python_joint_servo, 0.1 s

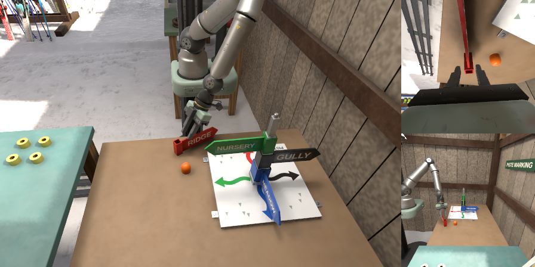R joints -52 43 -48 140 -40 1 -63, 410 -60 90, 24 -47 -85, 89 45 0, 36. Torso joints 510. Base. Camera 1100 -88 740, -72 9 -69, 11 99 1
arm.servo_j([-0.908, 0.743, -0.846, 2.451, -0.701, 0.013, -1.092])
arm.gripper.move(0.036)
torso.move(0.510)
base.move(0.000, 0.000, 0.000)

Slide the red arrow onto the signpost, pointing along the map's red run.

arm.servo_j([-0.907, 0.749, -0.844, 2.449, -0.699, 0.009, -1.090])
